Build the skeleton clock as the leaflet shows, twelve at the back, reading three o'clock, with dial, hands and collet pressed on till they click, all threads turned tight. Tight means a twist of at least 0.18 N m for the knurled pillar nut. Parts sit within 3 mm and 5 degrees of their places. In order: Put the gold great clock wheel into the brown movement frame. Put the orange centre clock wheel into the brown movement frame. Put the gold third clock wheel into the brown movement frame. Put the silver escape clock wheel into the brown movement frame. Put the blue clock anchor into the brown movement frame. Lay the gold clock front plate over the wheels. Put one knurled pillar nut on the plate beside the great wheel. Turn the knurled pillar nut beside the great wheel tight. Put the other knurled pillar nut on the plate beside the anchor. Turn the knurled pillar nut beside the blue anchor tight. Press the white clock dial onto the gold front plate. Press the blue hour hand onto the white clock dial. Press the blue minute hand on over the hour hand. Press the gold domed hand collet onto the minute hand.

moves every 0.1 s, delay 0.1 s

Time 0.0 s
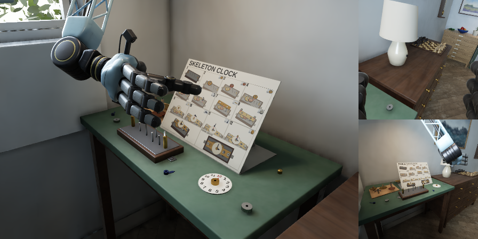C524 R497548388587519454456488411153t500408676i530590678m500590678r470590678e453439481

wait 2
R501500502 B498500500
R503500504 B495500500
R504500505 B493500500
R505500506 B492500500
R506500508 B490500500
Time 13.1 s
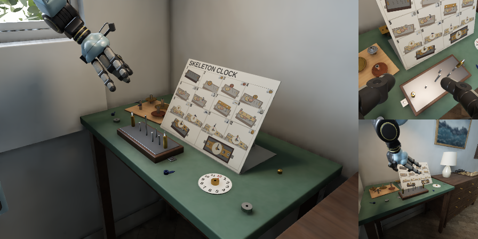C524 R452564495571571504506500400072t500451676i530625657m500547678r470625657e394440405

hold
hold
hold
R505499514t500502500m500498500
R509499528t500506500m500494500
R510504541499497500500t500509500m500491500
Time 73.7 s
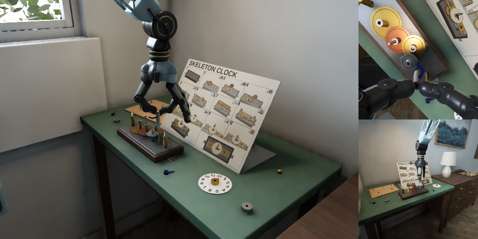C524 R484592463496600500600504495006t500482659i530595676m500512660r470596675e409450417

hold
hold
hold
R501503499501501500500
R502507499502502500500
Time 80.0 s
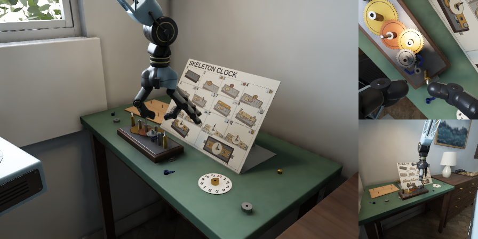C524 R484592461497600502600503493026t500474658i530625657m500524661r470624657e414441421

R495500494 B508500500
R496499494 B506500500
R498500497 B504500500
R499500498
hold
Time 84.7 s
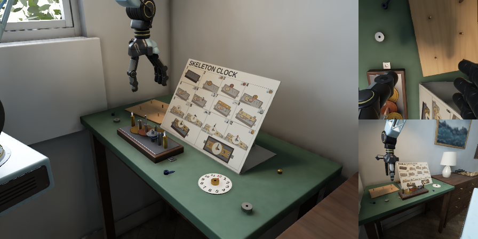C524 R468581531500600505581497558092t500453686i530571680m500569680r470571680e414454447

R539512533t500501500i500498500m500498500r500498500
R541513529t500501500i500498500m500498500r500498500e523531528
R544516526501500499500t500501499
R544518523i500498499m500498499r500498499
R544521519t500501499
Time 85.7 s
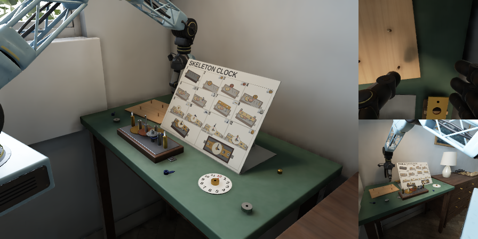C524 R507603556500600506579497562080t500459684i530564679m500562679r470564679e439489470

Rt500505499
R500499499t500505498i500498499r500498499
Rt500504498
R503497499499500500500t500504498r500499499
R510489498497500500500t500505498
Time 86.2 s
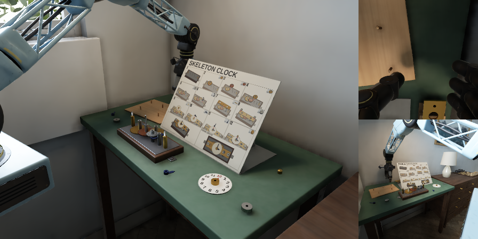C524 R509604556500600506579496561072t500466682i530561678m500561679r470561678e440490470

R517483494496501500500t500506498
R521481489496501500500t500505498
R523481483497501501500t500505497
R523482478t500505497
R522485474499500500500t500505497
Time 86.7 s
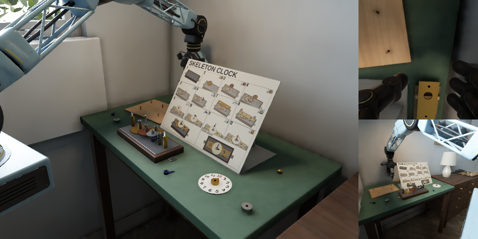C524 R519595550500600501580500560064t500473679i530561678m500561679r470561678e445490467

R521488473t500505497
R521491473
R521494473t500502499
R520497474
R519498476
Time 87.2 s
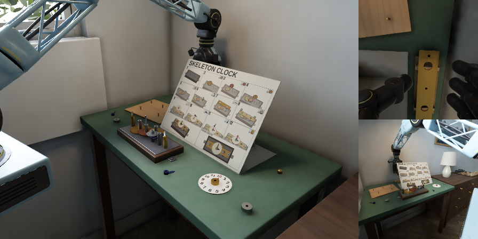C524 R530590536500600500580500561059t500479676i530561678m500561679r470561678e450485460

R519500476
R518500476
R518500476
R517500478
R514500482
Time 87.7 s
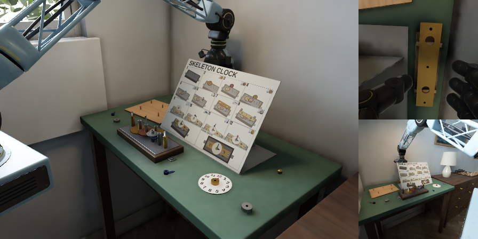C524 R540590523500600500580500560059t500479676i530561678m500561679r470561678e455483454

R507500491
hold
hold
R500504500t500476500i500482500m500482499r500482500
R501508500t500473500i500485500m500485499r500485500
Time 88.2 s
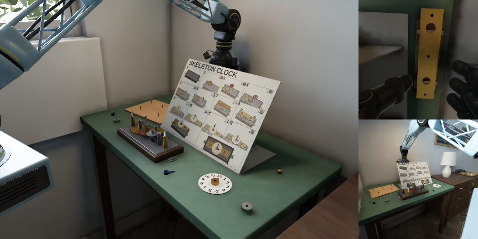C524 R543590520500600500580500561059t500478676i530560678m500560678r470560678e456483454

R501511500t500473500i500493500m500493500r500493500
R500510500t500481499i500505500m500505500r500504500
R500510500t500485499i500509500m500509500r500509500
R500510501t500487500i500511500m500511500r500511500
R501511501
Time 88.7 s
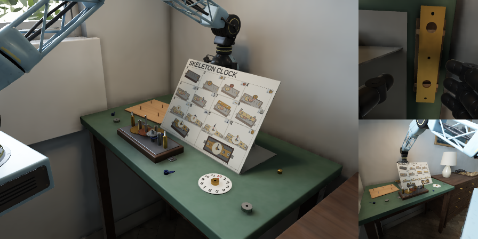C524 R543596520500600500580500560086t500445676i530554678m500554678r470554678e457485455

R500510500
R500510500
R501511500e499504504
R501512500501500499500
R500513501
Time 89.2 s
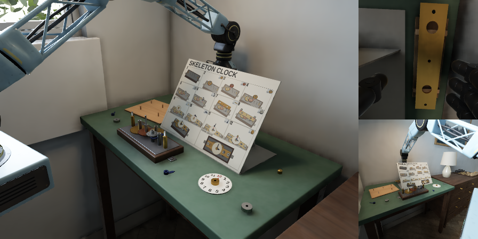C524 R543602520500600500580500561099t500438676i530560678m500560678r470560678e457488456

R501512500
R501512500
R501512501
R501511501
R501507500
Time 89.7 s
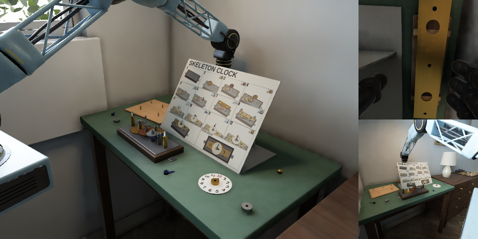C524 R544608520501600501580499560099t500438676i530560678m500560678r470560678e459491458

hold
hold
R499500500
hold
hold
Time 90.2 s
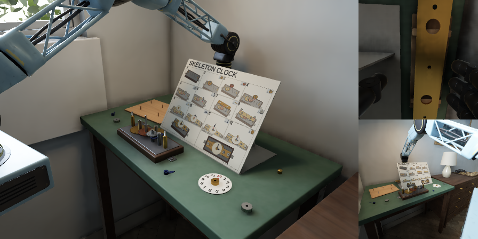C524 R544610520501600501580499560099t500438676i530560678m500560678r470560678e459491458

R500506500
R500512500501500499500
R500514499
R500510499
R500508500
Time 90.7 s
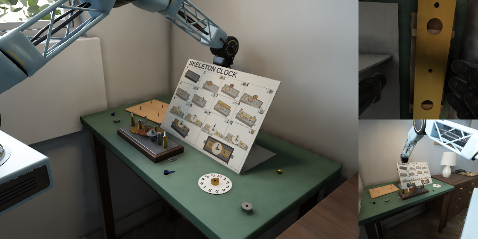C524 R544614520502600502580498560099t500438676i530560678m500560678r470560678e459492458

R500507501
R500504500
hold
hold
hold
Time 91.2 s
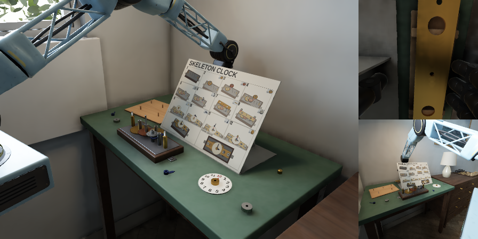C524 R544617520502600502580497560099t500438676i530560678m500560678r470560678e460493459

Rt500505500i500496500m500497500r500496500
Rt500506500i500495500m500495500r500495500
Ri500495500r500495500
Rt500502500i500495500m500495500r500495500
Ri500495500m500495500r500499500
Rt500501500i500500501m500495500
Rt500502500i500501500m500499500r500501500
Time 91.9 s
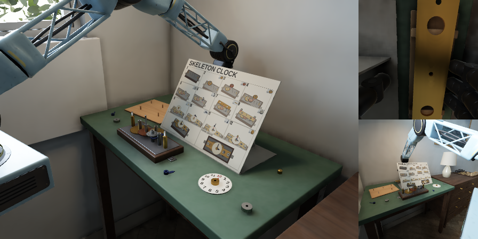C524 R544617520502600502580497560087t500443676i530554678m500554678r470555678e460493459

Rt500504500m500501500
Rt500504500
Rt500504500
Rt500504500
Rt500504500
R500500500t500505500
Rt500505500
Rt500505500
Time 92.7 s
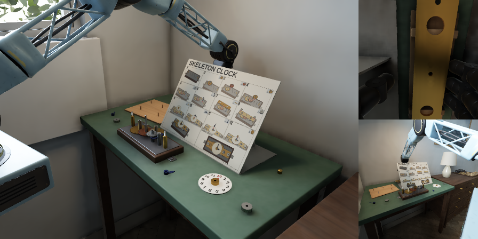C524 R544617520502600502580497560080t500451676i530555678m500554678r470555678e460493459

Rt500505500
Rt500505500
Rt500505500
Rt500505500
Rt500506500
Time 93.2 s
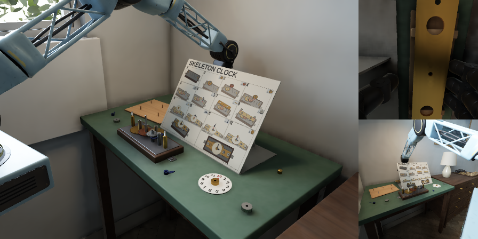C524 R544617520502600502580497560074t500458676i530555678m500554678r470555678e460493459

Rt500506499
Rt500506499
Rt500506500
hold
Rt500505500
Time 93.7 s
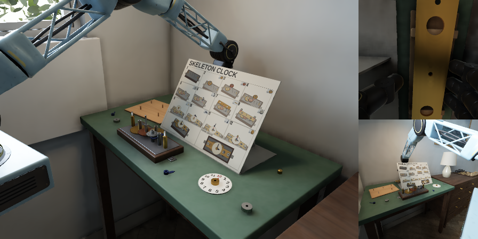C524 R544617520502600502580497560066t500466676i530555678m500554678r470555678e460493459

Rt500505500
Rt500505500
Rt500505500
Rt500505500
Rt500505500
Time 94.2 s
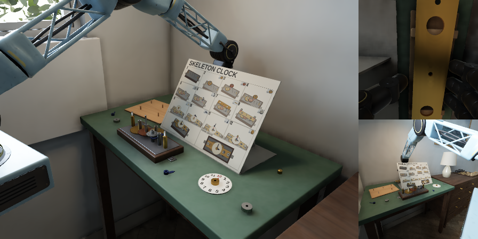C524 R544617520502600502580497560059t500472676i530555678m500554678r470555678e460493459

Rt500505500
Rt500505500
Rt500505500
Rt500505500
Rt500505500
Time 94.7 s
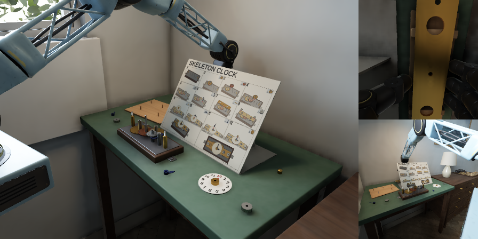C524 R544617520502600502580497560052t500479676i530555678m500554678r470555678e460493459

Rt500501500r500499500
Rt500506497i500496500m500496500r500496500
Rt500513494i500492500m500492500r500492500
Rt500518492i500489500m500489500r500489500
Rm500489499
Rt500518492i500490499m500489499r500489499
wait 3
R500498500
R500496500
R500493500
